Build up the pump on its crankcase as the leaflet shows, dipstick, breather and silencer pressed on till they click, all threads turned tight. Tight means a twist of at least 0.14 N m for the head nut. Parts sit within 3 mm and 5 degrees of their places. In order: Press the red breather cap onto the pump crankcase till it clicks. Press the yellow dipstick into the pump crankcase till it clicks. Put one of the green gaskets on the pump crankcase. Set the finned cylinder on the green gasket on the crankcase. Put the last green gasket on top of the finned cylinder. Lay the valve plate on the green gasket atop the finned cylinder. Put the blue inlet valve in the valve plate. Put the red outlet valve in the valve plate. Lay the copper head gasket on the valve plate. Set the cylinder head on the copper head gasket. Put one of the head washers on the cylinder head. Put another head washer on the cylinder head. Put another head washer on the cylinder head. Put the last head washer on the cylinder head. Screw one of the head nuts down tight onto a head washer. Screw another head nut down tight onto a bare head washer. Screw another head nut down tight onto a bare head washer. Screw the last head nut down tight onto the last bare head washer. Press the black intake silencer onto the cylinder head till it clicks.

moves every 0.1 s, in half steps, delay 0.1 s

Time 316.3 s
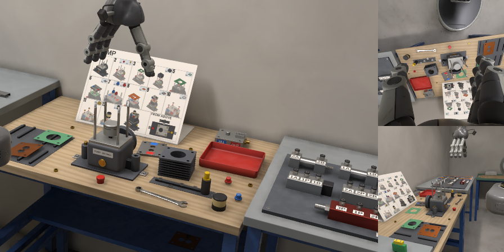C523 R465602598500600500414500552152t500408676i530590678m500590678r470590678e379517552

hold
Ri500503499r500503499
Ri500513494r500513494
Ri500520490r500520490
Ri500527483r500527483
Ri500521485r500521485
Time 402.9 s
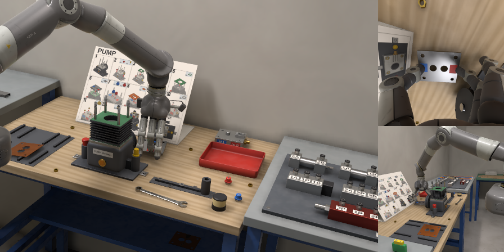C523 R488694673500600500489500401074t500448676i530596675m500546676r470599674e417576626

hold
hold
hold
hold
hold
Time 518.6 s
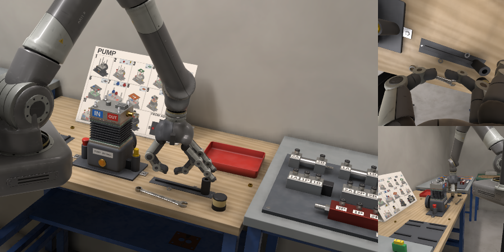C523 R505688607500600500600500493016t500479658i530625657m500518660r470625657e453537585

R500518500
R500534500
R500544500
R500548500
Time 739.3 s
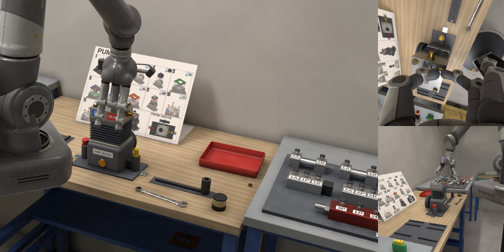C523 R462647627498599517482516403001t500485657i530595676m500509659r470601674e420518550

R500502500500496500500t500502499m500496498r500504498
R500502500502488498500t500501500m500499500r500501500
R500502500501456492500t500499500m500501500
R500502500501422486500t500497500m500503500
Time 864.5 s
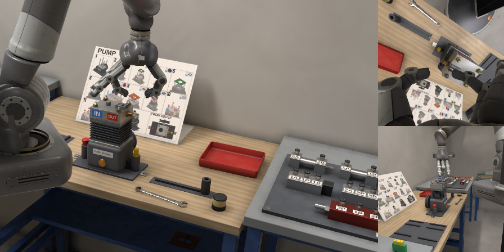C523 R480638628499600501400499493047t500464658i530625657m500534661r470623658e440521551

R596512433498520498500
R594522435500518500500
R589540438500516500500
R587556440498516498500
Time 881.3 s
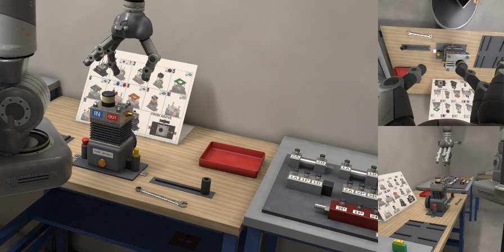C523 R470616622500600500406500535070t500452674i530625657m500546676r470625657e411518549

done
